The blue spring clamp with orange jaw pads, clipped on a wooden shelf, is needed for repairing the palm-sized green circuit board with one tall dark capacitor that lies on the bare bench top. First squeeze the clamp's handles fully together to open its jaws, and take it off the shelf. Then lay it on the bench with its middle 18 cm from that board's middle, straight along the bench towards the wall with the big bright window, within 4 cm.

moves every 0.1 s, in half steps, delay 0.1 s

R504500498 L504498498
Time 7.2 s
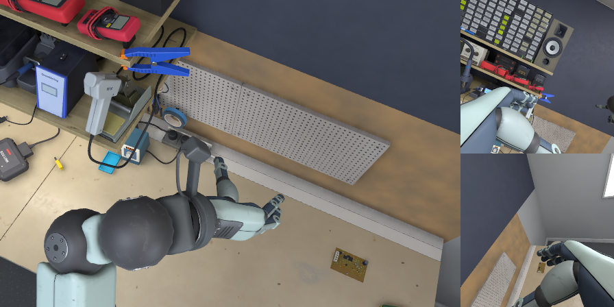C561 R519625306522553582585530457081t513490603i518589604m503590605r489590602e472640234 L393623266598519508506513401080t513510603i518411604m503411605r489410602e338668185

hold
Ri501500500r500491501
Rm501500500r500464495
Ri502500500m502500500r502446473
Rr502456456
Rr502480460
Rr501497478
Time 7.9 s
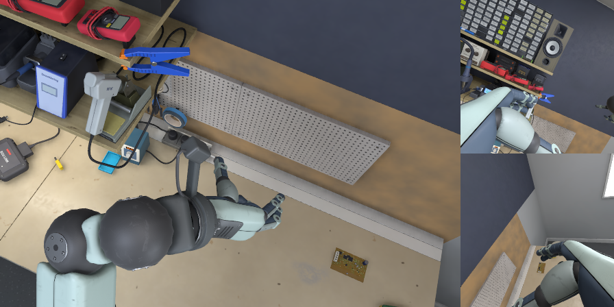C561 R519625306523553582585530457081t513490603i520589604m505590605r491537578e472640234 L393623266598519508506513401080t513510603i518411604m503411605r489410602e338668185

hold
Rr500500497
R506500512500500496500
R507502537501498488500
R509504563502496481500
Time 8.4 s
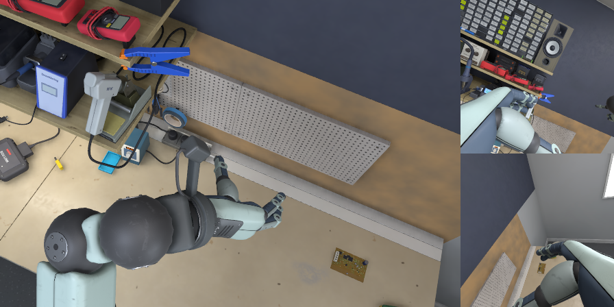C561 R520625307523552582586529457081t513489603i520589604m505590605r492534556e472640234 L393623266598519508506513401080t513510603i518411604m503411605r489410602e338668185

R512504581501496475500 L504500500
R513506592502496470500
R513508599505494466500
R511508596507492465500
R510510589508490467500
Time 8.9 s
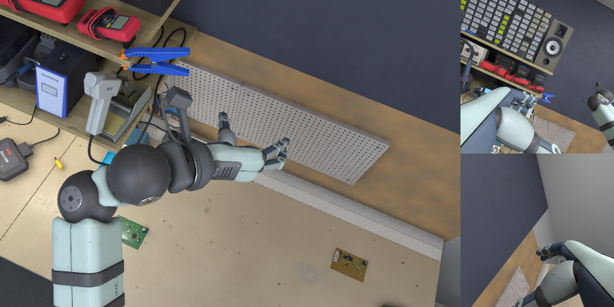C561 R522626330532544584592507462081t513489603i520589604m505590605r491534555e475641245 L393623266598519508506513401080t513510603i518411604m503411605r489410602e338668185

R507512580508490467500
R504512570509490464500
R501512558507488465500
R497512551508486467500
R495514543508486467500
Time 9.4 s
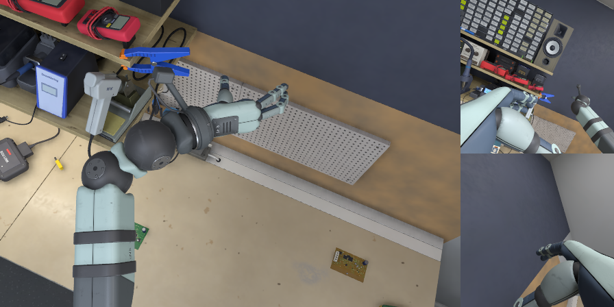C561 R522629352535527590593478471081t513489603i520589604m505590605r491534555e477644254 L393623266598519508506513401080t513510603i518411604m503411605r489410602e338668185

R497514538508486467500
R495514534509484469500
R495516530509484469500
R495518525508484467500
R494518523508484467500
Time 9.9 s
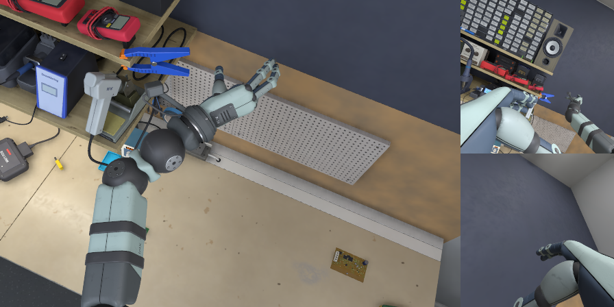C561 R520633364527510596586452481081t513489603i520589604m505590605r491534555e477646257 L393623266598519508506513401080t513510603i518411604m503411605r489410602e338668184

R493518522507482470500
R493518517507482470500e495514521
R495518512509482469500
R492518511509482469500
R493518508507482470500
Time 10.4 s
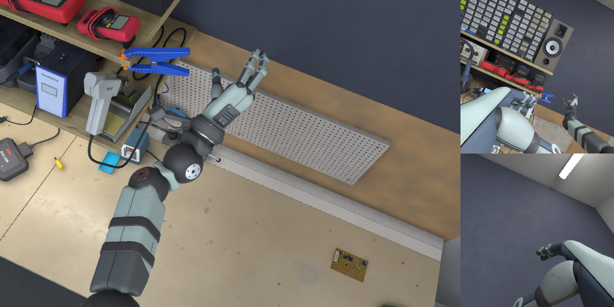C561 R517638370512497599570429490081t513489603i520589604m505590605r491534555e476648262 L393623266598519508506513401080t513510603i518411604m503411605r489410602e338668185

R492520506507482470500
R493520504505482470500
R492518502504480469500
R491518500504480469500
R490518498505480470500
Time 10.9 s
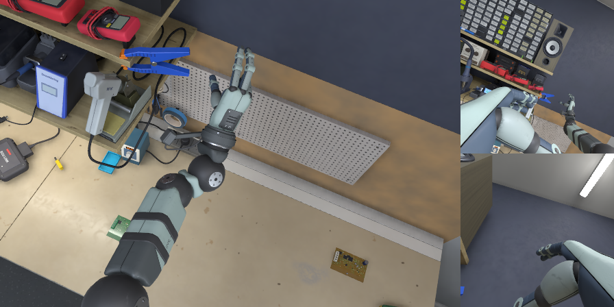C561 R513644372492491599547412496081t513489603i520589604m505590605r491534555e477652268 L393623266598519508506513401080t513510603i518411604m503411605r489410602e338668185

R489518497504480469500
R488518495504480469500
R487518493502480470500
R489518492501480470500
R489516492501482470500
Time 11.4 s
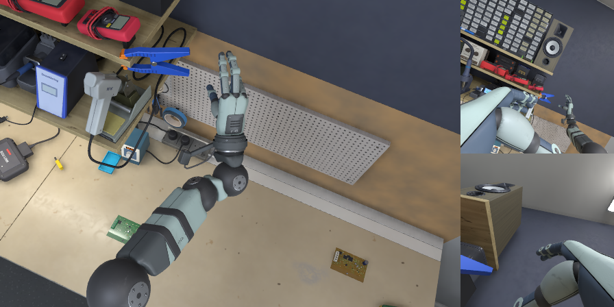C561 R509649371471493595520402499081t513489603i520589604m505590605r491534555e476659275 L393623266598519508506513401080t513510603i518411604m503411605r489410602e338668184

R491514491502482472500
R492510493502484477500
R495508494500488482500
R496506493499492489500
R499502494500498496500
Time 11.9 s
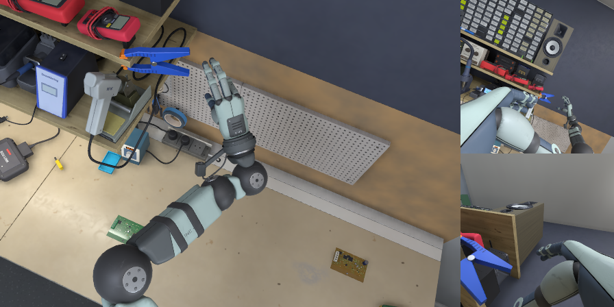C561 R506653370456502590496400500081t513489603i520589604m505590605r491534555e476667282 L394623266598519508506513401080t513510603i518411604m503411605r489410602e338668184

hold
R501498497
hold
hold
hold
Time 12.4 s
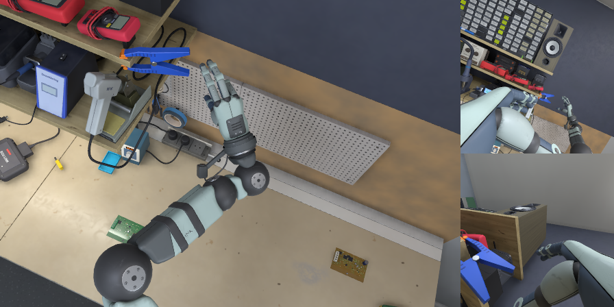C561 R505654369455503589494400500081t513489603i520589604m505590605r491534555e476668282 L393623266598519508506513401080t513510603i518411604m503411605r489410602e338668184

R504498495
hold
hold
hold
R493500504
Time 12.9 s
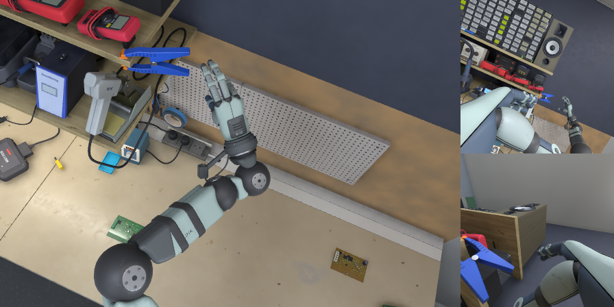C561 R506654369455502589494400500081t513489603i520589604m505590605r491534555e476668282 L393623266598519508506513401080t513510603i518411604m503411605r489410602e338668184

R480504510500498500500
R473506518
R470504524500498500500
R470504529
R473504532500498500500
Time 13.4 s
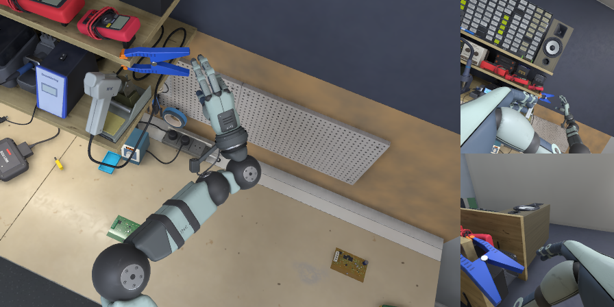C561 R500655373454503589494400500081t513489603i520589604m505590605r491534555e475669283 L393623266598519508506513401080t513510603i518411604m503411605r489410602e338668184

R481502528
R487500522
R493500517
R497500511
R497498504
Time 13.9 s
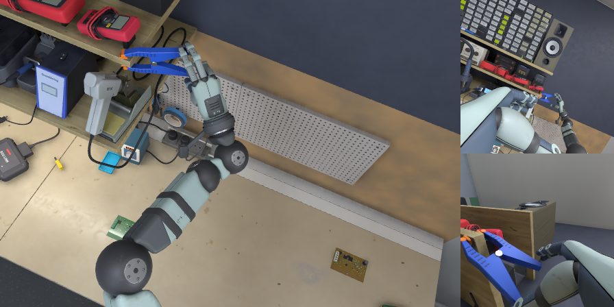C561 R495656381453503588494400500081t513489603i520589604m505590605r491534555e476672285 L393623266598519508506513401080t513510603i518411604m503411605r489410602e338668184

hold
hold
hold
hold
Rt500502501i500496501m500498500
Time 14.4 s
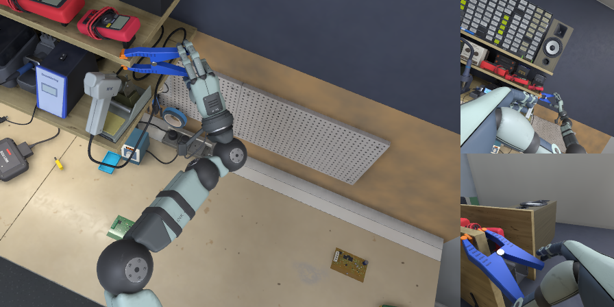C561 R494655382453503588494400500081t513489603i520589604m505590605r491534555e476673286 L393623266598519508506513401080t513510603i518411604m503411605r489410602e338668184

Rt500505501i500492501m500495500
hold
Rt500504501i500495500m500495500
Rt500506500i500496500m500495500
Ri500495500m500495500
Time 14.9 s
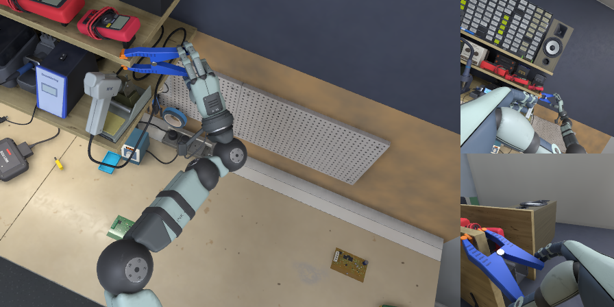C561 R494655382453503588494400500076t513494604i520581605m505585605r491534555e476673286 L393623266598519508506513401080t513510603i518411604m503411605r489410602e338668184

Rt500501500i500495500m500495500
Rt500498500i500501500m500495500
Ri500501500m500495500
Rm500495500
Rt500510501i500495500m500497500
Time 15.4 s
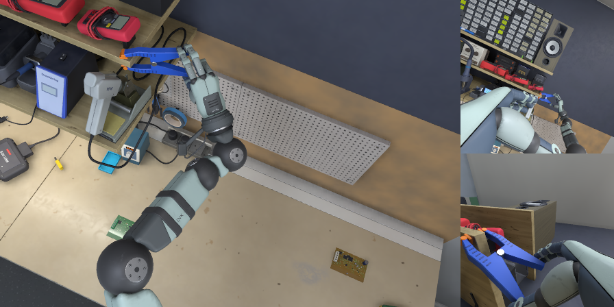C561 R494655382453503588494400500071t513495604i520579605m505578605r491534555e476673286 L393623266598519508506513401080t513510603i518411604m503411605r489410602e338668184

Rt500525501i499488500m500491499r500500498
Rt501538498i499482500m500485498
Rt501539497i499481500m500482497r500500497
Rt502538496i499480499m500480497
Rt503533494i499480498m499482496r500500498
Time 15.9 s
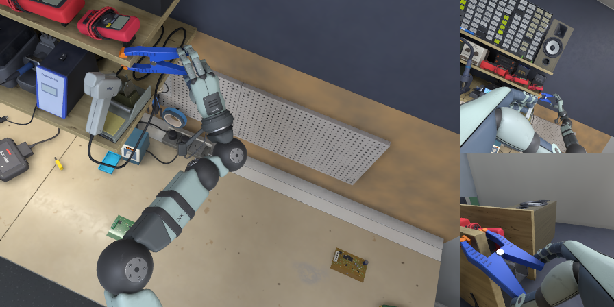C561 R494655382453503588494400500058t512504605i520574606m505574605r491534553e476673286 L393623266598519508506513401080t513510603i518411604m503411605r489410602e338668184

Rt504531493i499481497m499483496r500500498
Rt504531492i498481497m499484496r500500498
Rt504532491i498478496m500482496r500500498
Rt504534489i498476495m500481495r500501498
hold
